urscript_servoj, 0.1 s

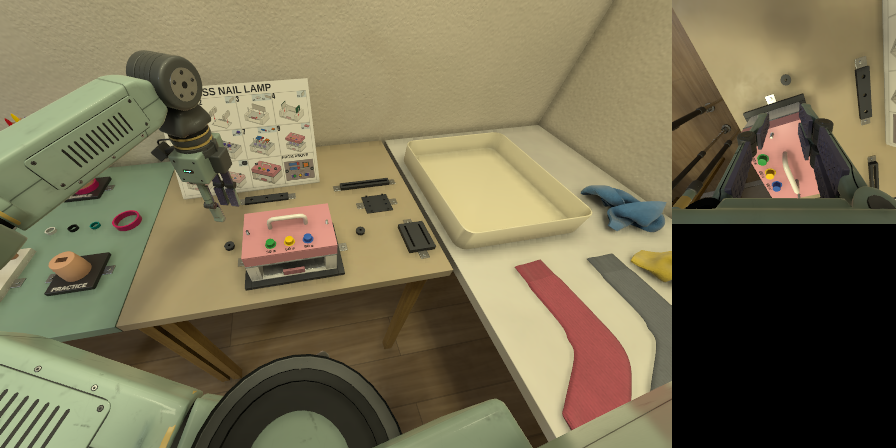R joints -66 106 77 106 70 98 -106, 678 79 161, -1 0 -100, 89 -45 -1, 38. Torso joints 619. Base. Camera 230 -25 546, 63 -21 -75, -31 -95 0
servoj([-1.1462, 1.8557, 1.3414, 1.8456, 1.2232, 1.7102, -1.8574])
rq_move(175)
set_torso([0.619])
set_base([0.000, 0.000, 0.0000])

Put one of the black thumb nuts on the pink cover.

servoj([-1.1641, 1.8024, 1.4386, 1.8380, 1.3156, 1.6331, -2.0071])
set_base([0.000, 0.000, 0.0001])
